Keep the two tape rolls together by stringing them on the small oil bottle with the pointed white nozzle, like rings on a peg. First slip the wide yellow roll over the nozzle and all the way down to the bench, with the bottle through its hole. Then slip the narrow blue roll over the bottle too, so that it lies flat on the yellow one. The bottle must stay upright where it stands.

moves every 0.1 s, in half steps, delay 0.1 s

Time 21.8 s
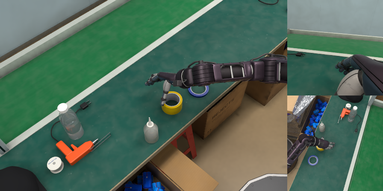C554 R487712407445579473450494586080t513490603i518589604m503590605r489590602l476588586e586698416

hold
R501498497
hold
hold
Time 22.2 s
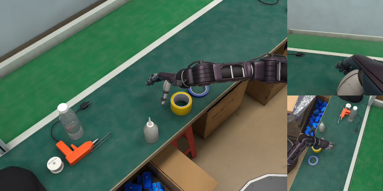C554 R487712407445579473450495586080t513490603i518589604m503590605r489590602l476588586e586698416

R524498496
R548498492
R569498492
R573498492
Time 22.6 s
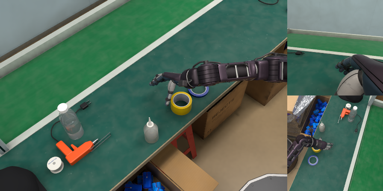C554 R493712407445579473450495586080t513490603i518589604m503590605r489590602l476588586e590698417

R565500493
R551500494
R528500497
R512500498
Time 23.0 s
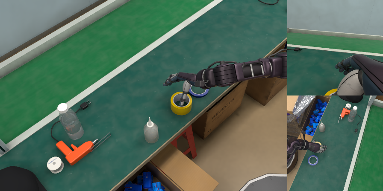C554 R504712406445579473450494586080t513490603i518589604m503590605r489590602l476588586e601698420

hold
hold
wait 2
R513504496e513492506
R525512494
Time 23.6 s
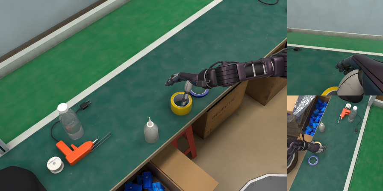C554 R505712406445579473450495586080t513490603i518589604m503590605r489590602l476588586e602697420

R530524494
R525532494
R515540495
R506542498
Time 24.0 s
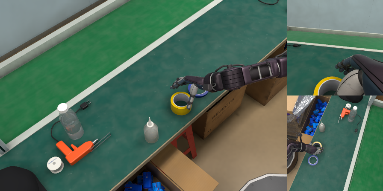C554 R510716405445579473450494586080t513490603i518589604m503590605r489590602l476588586e607697421

R500538500
R499530498
hold
R499506498
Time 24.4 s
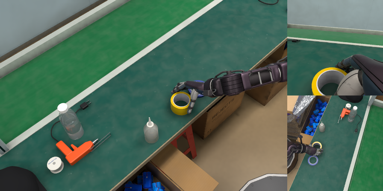C554 R510723405445579473450495586080t513489603i518589604m503590605r489590602l476588586e610700418

hold
Ri500495501m500494500r500494500l500496502
Ri500488501m500488500r500488500l500491504
Ri500487501m500488500r500488500
Rt500506502i500499501m500501500r500496500l500497502
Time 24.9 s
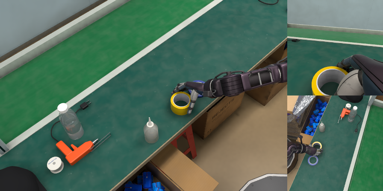C554 R510723405445579473450495586080t513489603i518584605m503584605r490584602l476584588e610700418

Rt500519504i500500501m500503500
Rt501531504i499493502m500500501
Rt501529503i499485502m500496500
Rt501525502i499479502m500491500r500498500l501498501
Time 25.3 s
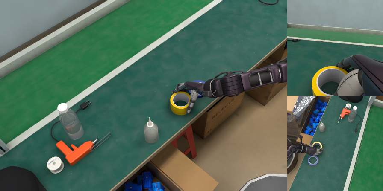C554 R510723405445579473450494586075t513497605i518585605m503583605r489580602l476581589e610700418

Rt500521501i499477501m500490499r500497500
Rm500490500
Rt501523501i499481501
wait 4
R499502498
hold
hold
R497484497
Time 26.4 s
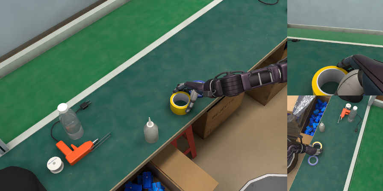C554 R510723405445579474450494586070t513499605i518582605m503581605r489578602l477579590e610700418

R494462494499498498500t499523501
R487434485500496500500e469478521
R482418477500492500500
R469406464500486500500m501492500r500496500
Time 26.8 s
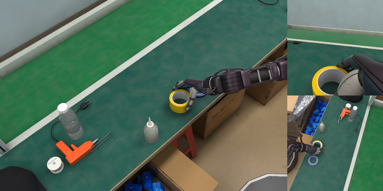C554 R509718404446580473449495586070t512498605i517582605m503581605r489578602l477579590e607699419

R459402454500482500500e422452530
R452404444500478500500e411432536
R449410441500478500500e410422532
R445420436500478500500e407434512
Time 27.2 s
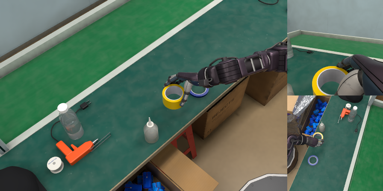C554 R504702397448580468442495581070t512498605i517582605m503581605r489577602l477579590e593691425

R439432430500480500500e406442498
R434456423500484500500e410460482
R434482423500488500500e419472472
R447514436e441482473
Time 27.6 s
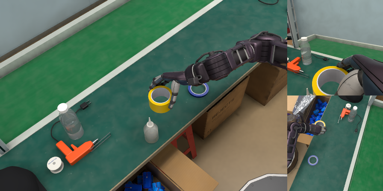C554 R491687383454580461431495572070t512498605i517582605m503581605r489577602l477579590e575680425

R461534454t501522501m500492500e465486484
R480542473e486490496
R491538486e498498501
R499522496
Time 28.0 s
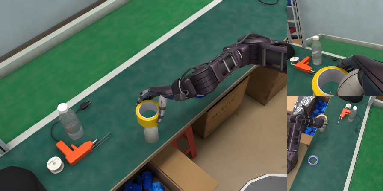C554 R483692374455580460429495570070t512498605i517581605m503581606r489577602l477579590e566677420

R501510497
hold
hold
hold
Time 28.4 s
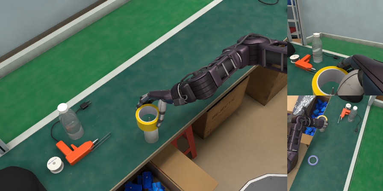C554 R483695373455580460429495570071t512498605i517581605m503581606r489577602l477579590e567677420

R502498499
hold
R504496499
R504496499
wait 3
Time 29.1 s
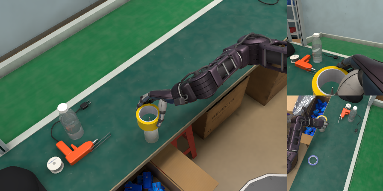C554 R483695373455580460429495570071t512498605i517581605m503581606r489577602l477579590e567677421

R502514499
R504530499
R504548499
R504554499
R502560499
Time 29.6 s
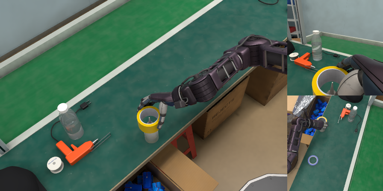C554 R483700373455580460429495570071t512498605i517581605m503581606r489577602l477579590e568679420

R501560497
R501562497
R501560497e511520494
R501556497e511518494
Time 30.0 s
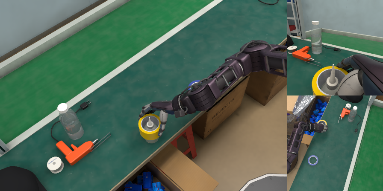C554 R483712373455580460429495570071t512498605i517581605m503581606r489577602l477579590e571684419

R501548497e509516495
R501538497
R500528500t501516502i500486501m500494500r500498500
R500516500t500505501i500495501m500498500r500499500
